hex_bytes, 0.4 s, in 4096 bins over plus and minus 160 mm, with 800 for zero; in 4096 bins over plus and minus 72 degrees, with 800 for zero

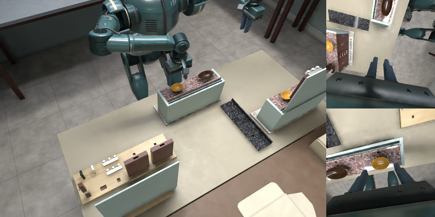R 68 805 757, 0 100 0, -88 0 -48, 75. L 374 658 940, 0 100 0, -48 0 88, 18. Base. Camera 1039, 0 81 59, 100 0 0

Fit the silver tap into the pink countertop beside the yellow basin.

800800800800800800527800800800800800800D5E8756D7800
